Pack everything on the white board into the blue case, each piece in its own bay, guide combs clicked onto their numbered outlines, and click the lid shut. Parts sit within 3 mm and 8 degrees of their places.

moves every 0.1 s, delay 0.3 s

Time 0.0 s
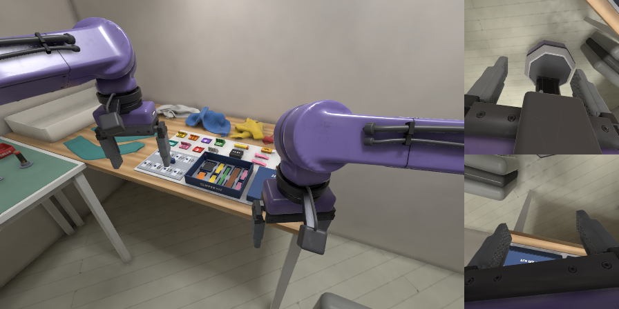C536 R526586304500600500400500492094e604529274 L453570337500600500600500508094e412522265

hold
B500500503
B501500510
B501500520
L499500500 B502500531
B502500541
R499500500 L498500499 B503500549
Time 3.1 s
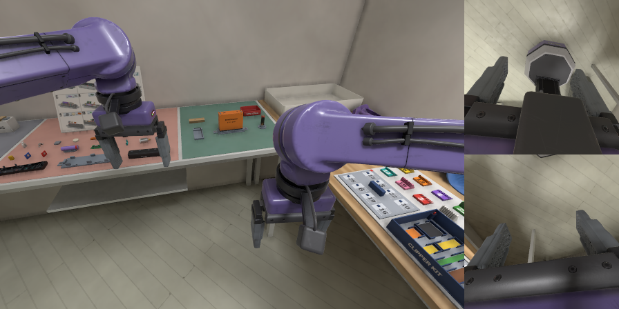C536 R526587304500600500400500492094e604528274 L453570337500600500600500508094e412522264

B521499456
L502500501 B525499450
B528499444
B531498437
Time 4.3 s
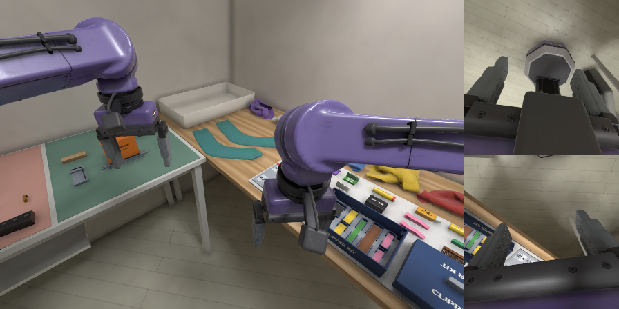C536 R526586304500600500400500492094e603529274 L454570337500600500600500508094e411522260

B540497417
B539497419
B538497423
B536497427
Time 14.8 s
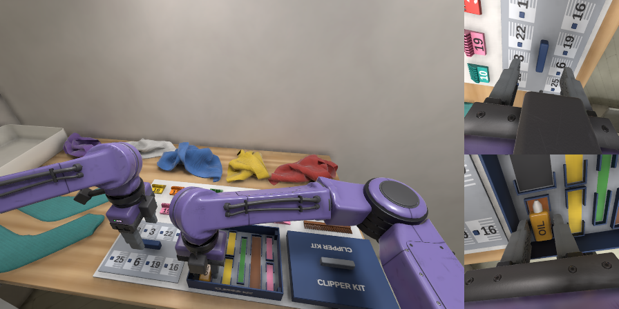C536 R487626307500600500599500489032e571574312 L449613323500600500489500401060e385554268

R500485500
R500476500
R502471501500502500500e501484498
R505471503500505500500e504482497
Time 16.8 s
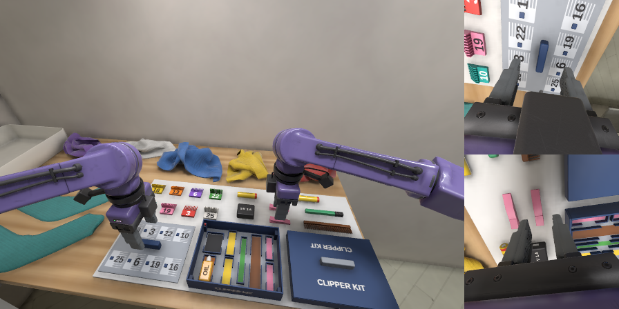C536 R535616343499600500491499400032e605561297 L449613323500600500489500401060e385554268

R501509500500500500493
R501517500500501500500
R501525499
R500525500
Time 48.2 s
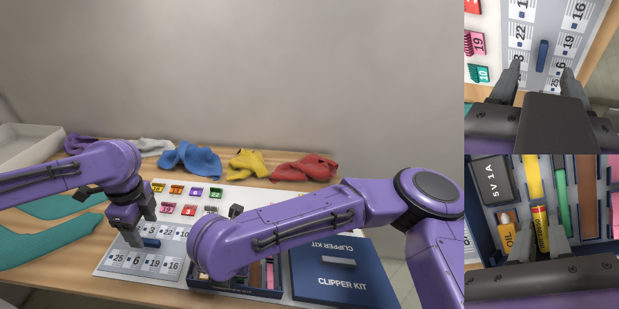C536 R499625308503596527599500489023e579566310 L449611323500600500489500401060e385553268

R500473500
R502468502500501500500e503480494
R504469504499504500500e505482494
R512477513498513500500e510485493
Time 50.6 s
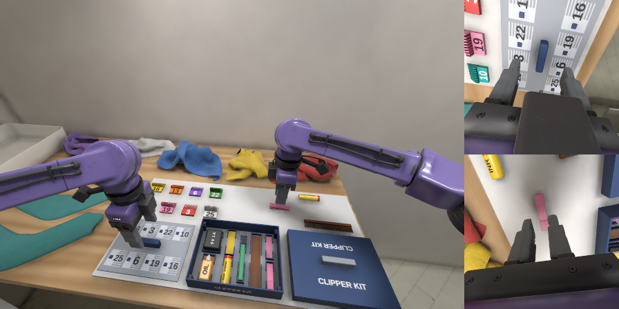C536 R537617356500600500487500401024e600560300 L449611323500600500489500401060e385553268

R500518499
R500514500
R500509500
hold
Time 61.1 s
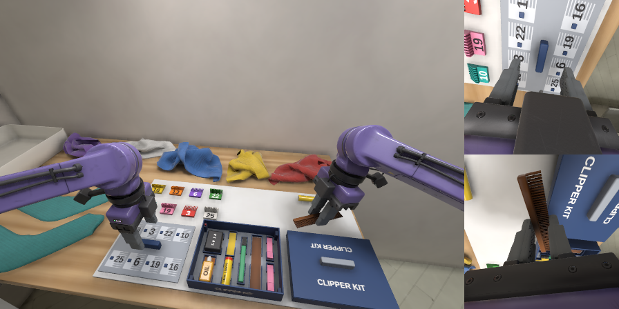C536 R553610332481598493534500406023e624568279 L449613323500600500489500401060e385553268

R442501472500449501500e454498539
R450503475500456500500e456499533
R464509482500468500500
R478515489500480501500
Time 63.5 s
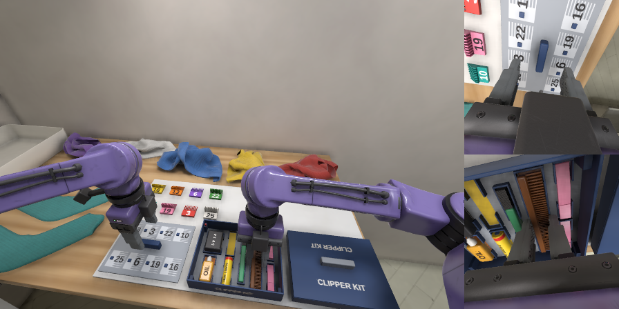C536 R517626313498598480599500489023e599574303 L449613323500600500489500401060e385553268

R500500500500500500505
R500499500
R500495500
R500489500
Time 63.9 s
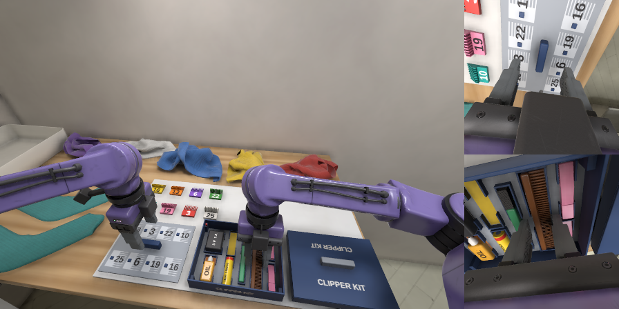C536 R517626313497598479599500489032e599574303 L449613323500600500489500401060e385553268

R500479500
R500472500500501499500
R503469503501503499500
R508473509502507499500e505486495
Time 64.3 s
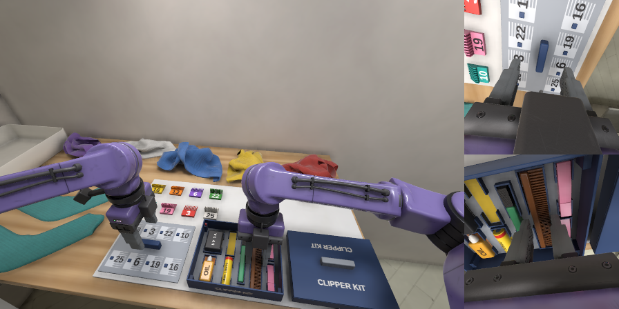C536 R517623313497598479599500489028e599573303 L449613323500600500489500401060e385553268

R519482522505519499500e515491489
R532491536509531497500e523494484
R544497549512542495500e526492480
R552499557513549492500e523492481
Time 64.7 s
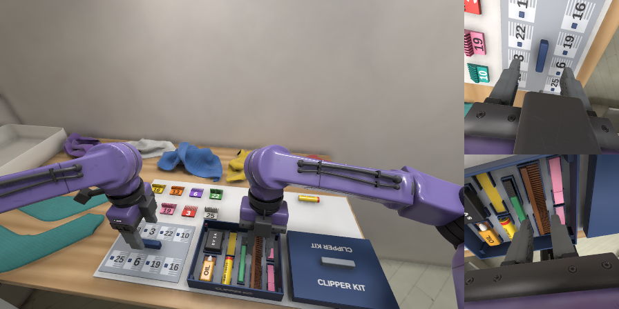C536 R518614315497598481599500484028e600567302 L449613323500600500489500401060e385553268

R557501561513553489500e517493485
R560503562512555487500
R561507561510555485500
R561510559508554484500
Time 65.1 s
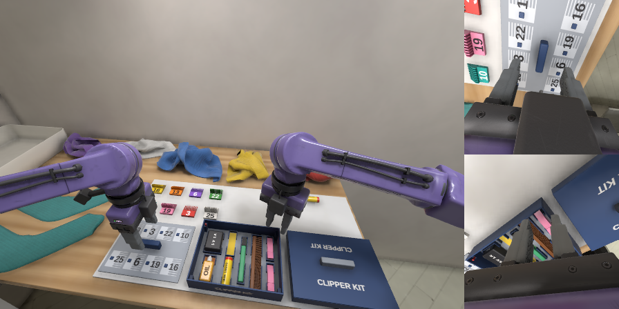C536 R532613331498600496579499439028e607565297 L449613323500600500489500401060e385553268

R557511554505551484500e483492511
R551511547503545485500e478495515
R537508534502533488500e481499513
R523505521501520492500e485499510
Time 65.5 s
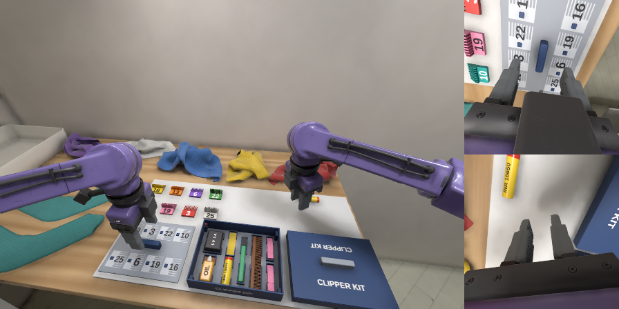C536 R552615352514599503527499404028e608562295 L449613323500600500489500401060e385553268

R510502510501510496500
hold
hold
R500500500
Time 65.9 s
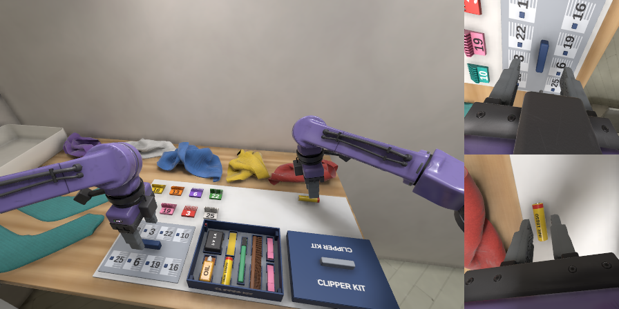C536 R564618363527596497490499401028e602560299 L449613322500600500489500401060e385553268

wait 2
R500507500500499500500
R499514500500498500500
R499520500
R499520500
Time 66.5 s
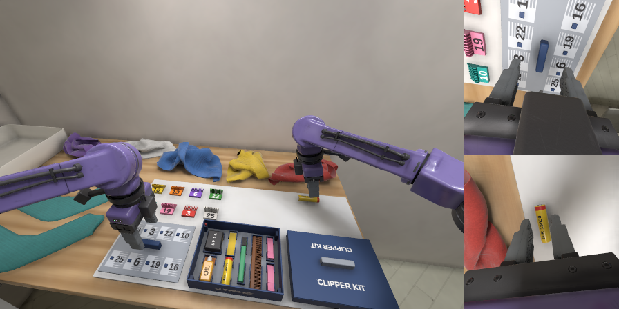C536 R565618364527596497488500401028e601560300 L449613323500600500489500401060e385553268

R500517500
R500514500
R500509499
hold
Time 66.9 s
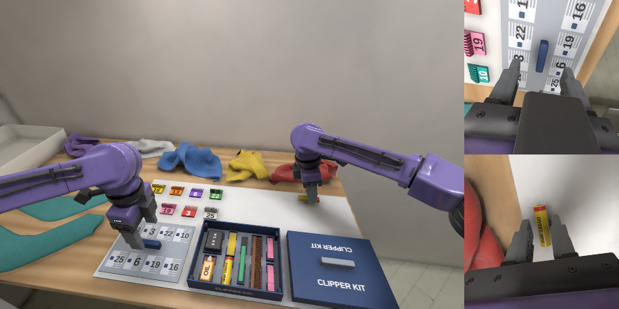C536 R564623364527596497489500401028e601562300 L449613323500600500489500401060e385553268

hold
hold
R500500500500500500485
hold
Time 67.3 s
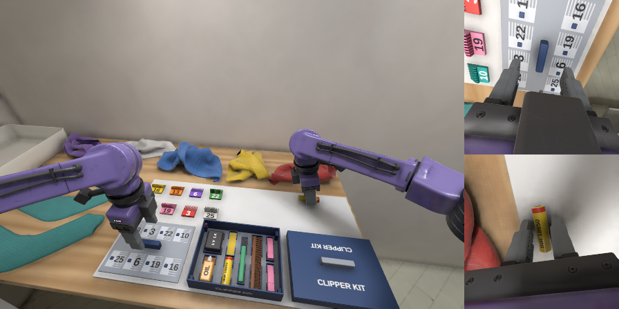C536 R564627364527596497489500401028e601564300 L449613323500600500489500401060e385553268

hold
hold
R500499500
R500495500500500500495
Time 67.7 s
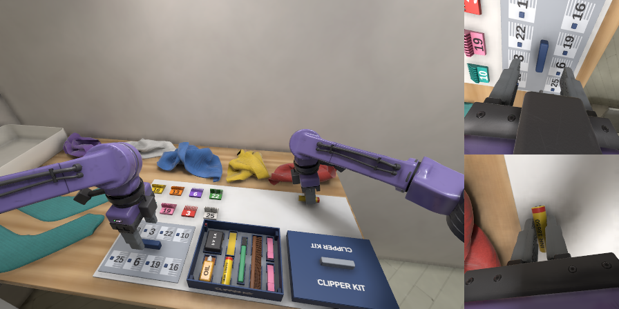C536 R564627364527596497489500401017e601564300 L449613323500600500489500401060e385553268

R500490500
R500481500
R499474500e499491498
R496469498500497500500e498488498
R489469494500492500500e498488498
R473477484500481500500e499491498
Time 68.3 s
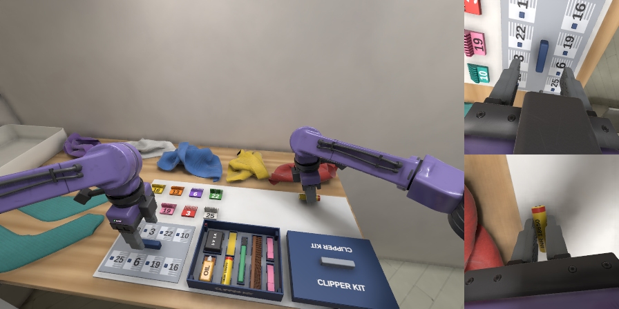C536 R564624364527596497489500401017e601562300 L449613323500600500489500401060e385553268

R456487475499469500500e499496499
R441495466499458500500e497500502
R432499461500451500500e493502505
R427500458500448500500e489504508
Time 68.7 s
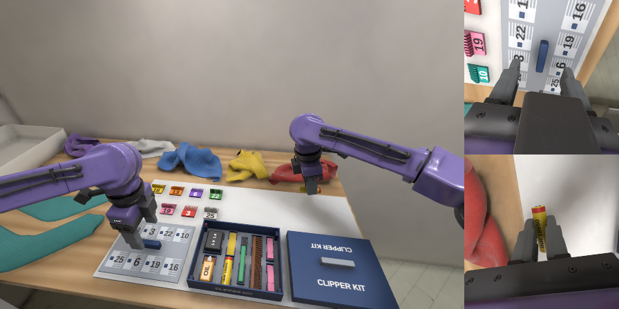C536 R561614362527596500498500400017e601559299 L449613323500600500489500401060e385553268

R425501457500447500500e483507512
R425502456499447500500e477509515
R425503456499447500500e472512517
R428503458499450501500
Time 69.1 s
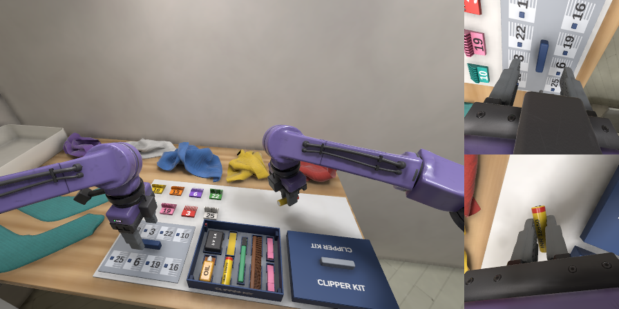C536 R540613349524596514549500413017e599559300 L449613323500600500489500401060e385553268

R435503462500455501500
R452503472500467501500
R470502482500479501500
R485501492499489501500
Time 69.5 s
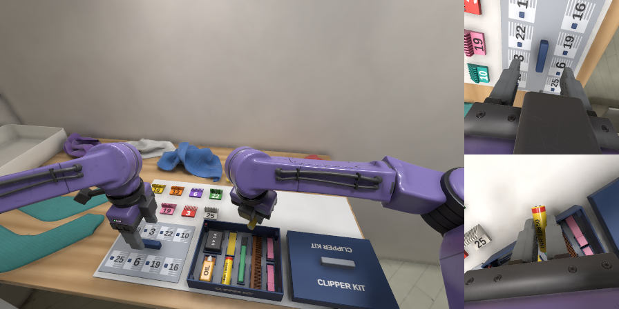C536 R515614334513596525591499458017e590562305 L449613323500600500489500401060e385553268

hold
hold
hold
R500509499504501500500e500506501
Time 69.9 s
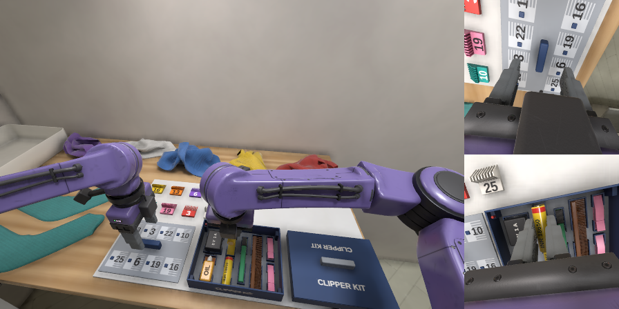C536 R502614327504596527599500488017e584564308 L449613323500600500489500401060e385553268

R500517499507501499500e499512503
R501523500507501499500e499514503
R501521501505500499500
R501516501
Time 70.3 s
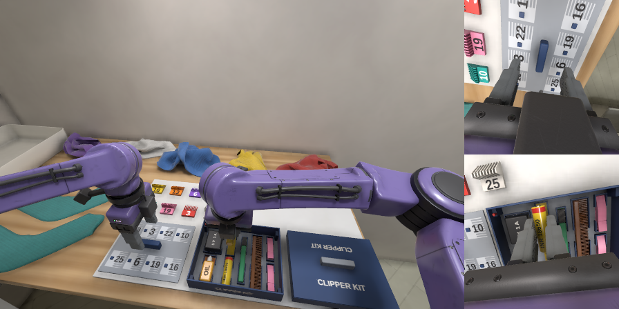C536 R501615327503596528599500489017e584565308 L449613323500600500489500401060e385553268

R500510500
R500506499
R500505498
R500504498496500501500
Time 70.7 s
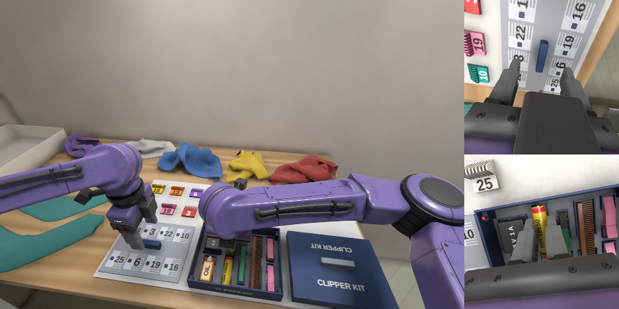C536 R502623327504594534599500488017e583569309 L449613323500600500489500401060e385554268

R500503499492500501500
hold
R500501501496500501500
hold
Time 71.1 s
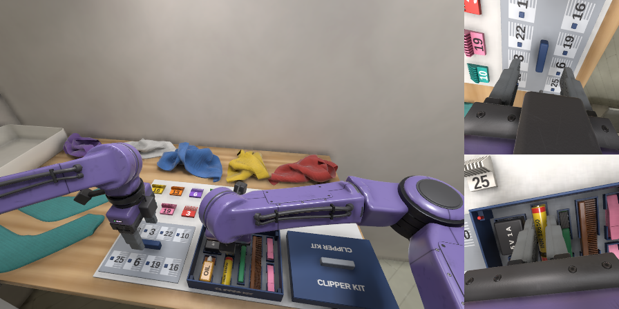C536 R502625326504594534599500489017e583570309 L449613323500600500489500401060e385554268

hold
hold
R500503500500500500490
R500507499
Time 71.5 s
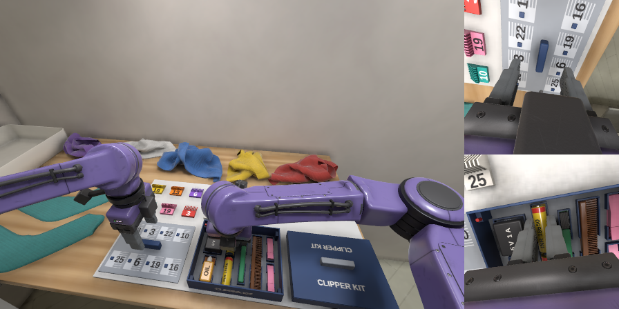C536 R502625326503596527599500489017e584571309 L449613323500600500489500401060e385554268

R500511499
R500513499e499510501
R500512500
hold
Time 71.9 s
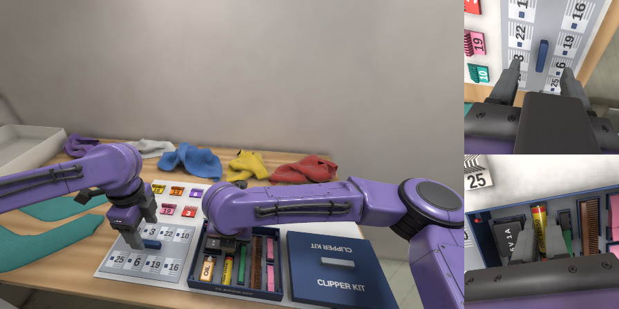C536 R502626327503596527599500489017e584571309 L449613323500600500489500401060e385554268

R500506500
R500501500
R500500500
hold
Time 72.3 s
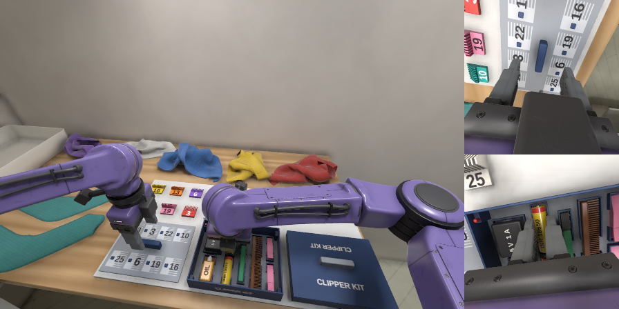C536 R501627327503596528599500489017e584573310 L449613323500600501489501401060e385554269

hold
hold
hold
R500500500499500500510 L500511500499500500465
R500499500499500500506 L500522500
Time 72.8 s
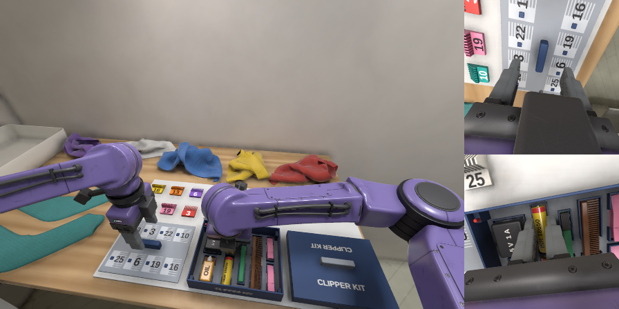C536 R501626326503596528599500488017e584572309 L449613323500600500489500401060e385554268

R500493500 L500530499
R501486500 L500531499
R500472500e500485498 L500525499
R501463499500501500500e499480497 L500519499
R505462499500503500500
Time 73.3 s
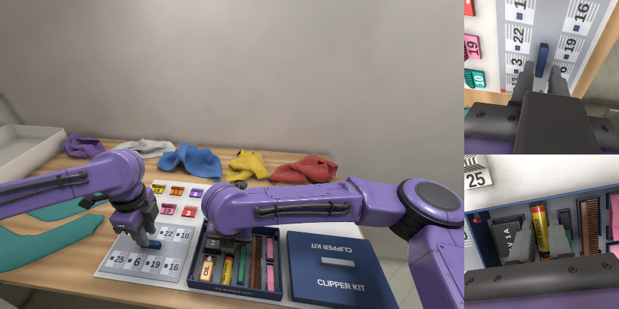C536 R501626326503596527599500489023e584572309 L449619323500600499489499401025e385555269

R512468498499508500500
R531480496497519501500 L500501500
R550490493494531502500e535483481
R568497491493542503500e551487472
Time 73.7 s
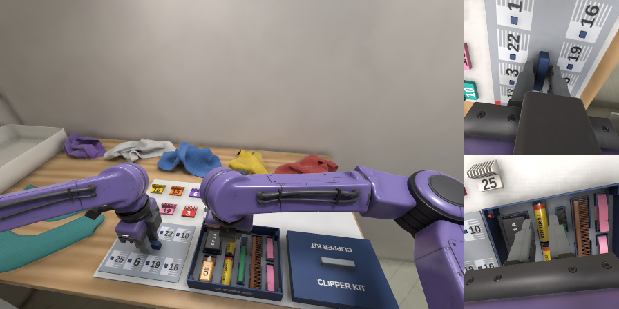C536 R502615326503596527599500487023e584565308 L449626322500600499489499401025e385558270

R578500489492549504500e560491463
R583500487492553505500e564497455
R584500487492554506500
R584501487493555507500
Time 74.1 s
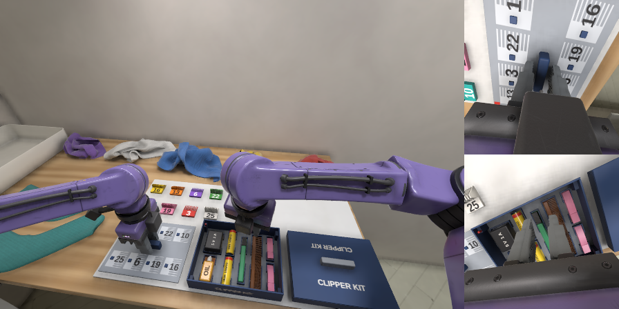C536 R513610325508597522594501465023e595559303 L449626322500600499489500401025e385558270

R582501488495554508500
R576501489497551508500
R568501490498545507500
R550501493499534505500
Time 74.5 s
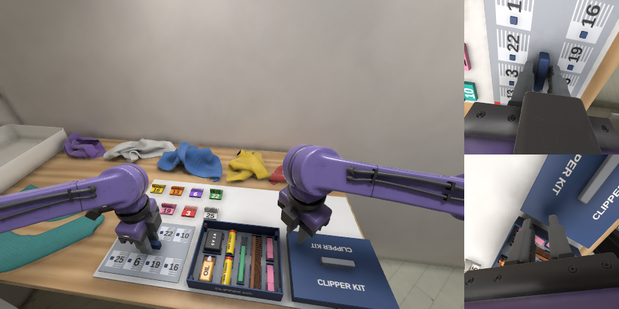C536 R544610321509599506550501413023e617559286 L449626322500600500489500401025e384558270

R531501495499521503500 L500500500
R515501498499511501500
hold
hold
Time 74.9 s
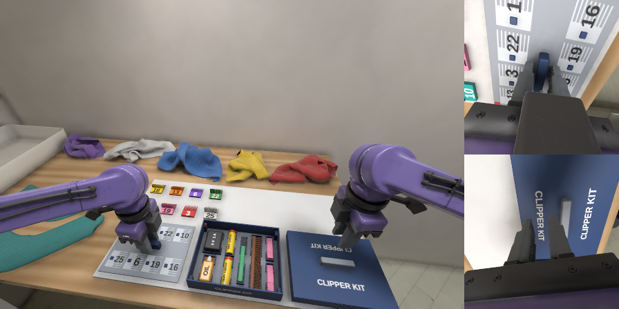C536 R565610319502600501502501400023e631567266 L448626322500600500489500401025e384558270

hold
hold
L500500500500500500484
hold
